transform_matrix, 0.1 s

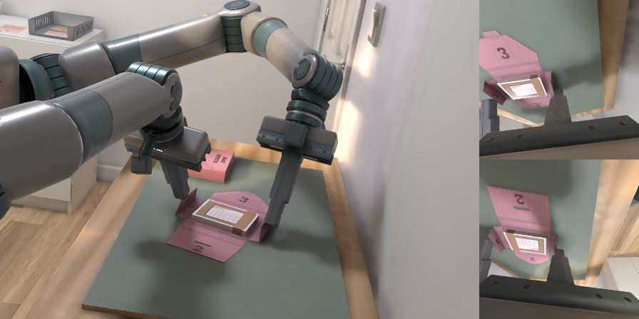R 418 235 46, -11 55 -83, -98 -19 0, 0. L 588 264 47, 11 -55 -83, 98 19 0, 0. Base. Camera 925 -502 486, -44 81 -38, 84 52 14
right matrix: 0.157 -0.981 -0.112 0.418 -0.814 -0.193 0.549 0.235 -0.560 0.005 -0.829 0.046; gripper: 0.000
left matrix: -0.158 0.982 0.108 0.588 0.814 0.191 -0.549 0.264 -0.560 0.001 -0.829 0.047; gripper: 0.000
base: 0.000 0.000 0.000

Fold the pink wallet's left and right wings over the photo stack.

right matrix: 0.150 -0.983 -0.103 0.432 -0.805 -0.182 0.565 0.237 -0.574 -0.001 -0.819 0.052
left matrix: -0.146 0.983 0.107 0.574 0.807 0.181 -0.562 0.260 -0.572 0.004 -0.820 0.053
